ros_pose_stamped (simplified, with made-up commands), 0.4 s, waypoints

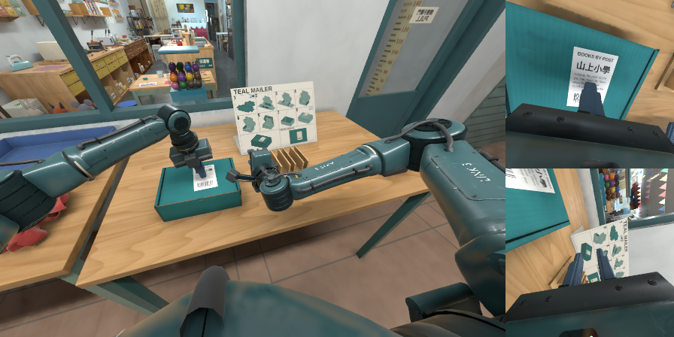R 535 -98 162, 97 7 -25, 25 1 97, 26. L 555 67 102, 9 -14 -99, 6 -99 14, 0. Base. Head -11 41. Camera 112 -17 492, 74 -15 -66, -20 -98 0
right_pose: {position: {x: 0.5348, y: -0.0983, z: 0.1624}, orientation: {x: 0.539, y: 0.579, z: 0.450, w: 0.414}}
right_gripper: {position: 0.0260}
left_pose: {position: {x: 0.5553, y: 0.0670, z: 0.1023}, orientation: {x: 0.996, y: 0.034, z: 0.045, w: 0.071}}
left_gripper: {position: 0.0000}
base: {forward: 0.0000, left: 0.0000, turn_left: 0.000}
head: {pan: -0.199, tilt: 0.719}

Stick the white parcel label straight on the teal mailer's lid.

right_pose: {position: {x: 0.5340, y: -0.0978, z: 0.1628}, orientation: {x: 0.540, y: 0.576, z: 0.451, w: 0.416}}
left_pose: {position: {x: 0.5223, y: 0.0644, z: 0.0926}, orientation: {x: 0.996, y: 0.027, z: 0.044, w: 0.069}}
base: {forward: -0.0004, left: 0.0002, turn_left: 0.000}
head: {pan: -0.185, tilt: 0.714}
